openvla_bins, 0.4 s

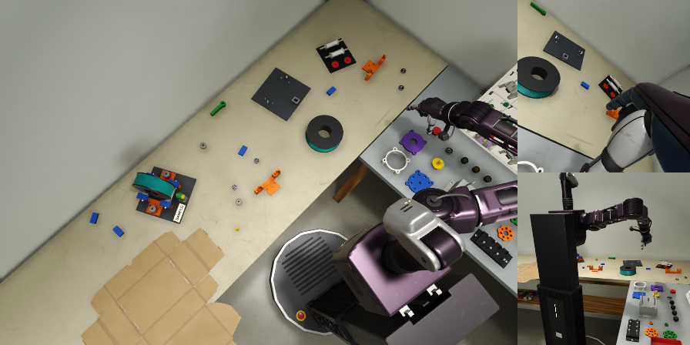R 501 -165 1111, 1 29 96, -55 -80 25, 61, tips 13 -11 103, 13 89 104, 5 37 67, -9 33 60, -18 32 55. Base. Camera 1305, -1 -29 -96

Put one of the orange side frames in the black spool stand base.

130 123 139 128 132 142 136 128 137 129 127 117 129 128 129 125 128 129 125 128 128 127 128 128 128
